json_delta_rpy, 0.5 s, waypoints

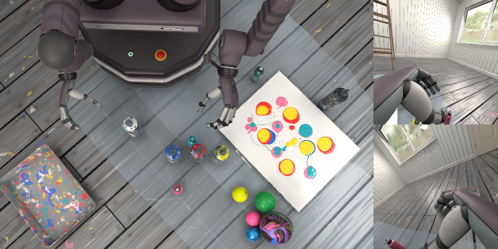R 487 -193 298, 58 67 -46, 75 -66 -1, 93, tips 15 -11 140, 21 97 141, 4 98 141, -12 98 136, -28 101 121. L 509 237 449, 56 -54 -63, -80 -55 -24, 40, tips 15 -13 140, 21 -68 141, 4 -68 141, -13 -68 136, -27 -70 121. Camera 749 181 1505, -20 -1 -98, -4 100 0

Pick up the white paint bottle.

{"right": {"position": {"x": -16.8, "y": 36.7, "z": -109.5}, "rotation": {"roll": 1.1, "pitch": -1.7, "yaw": 22.1}, "grip": 0.84, "thumb": {"thumb_x": -0.2, "thumb_y": -2.5, "thumb_z": -0.7}, "index": {"index_x": 0.0, "index_y": 0.2, "index_z": 0.0}, "middle": {"middle_x": 0.0, "middle_y": -0.5, "middle_z": 0.0}, "ring": {"ring_x": 0.0, "ring_y": -0.4, "ring_z": 0.1}}, "left": {"position": {"x": 11.7, "y": -20.3, "z": 26.1}, "rotation": {"roll": 15.9, "pitch": 2.3, "yaw": -18.9}, "grip": 0.27, "thumb": {"thumb_x": 0.0, "thumb_y": -6.8, "thumb_z": 0.1}, "index": {"index_x": 0.0, "index_y": 3.3, "index_z": 0.0}, "middle": {"middle_x": 0.0, "middle_y": 3.3, "middle_z": -0.1}, "ring": {"ring_x": 0.0, "ring_y": 3.2, "ring_z": 0.0}, "little": {"little_x": 0.0, "little_y": 3.2, "little_z": 0.0}}}
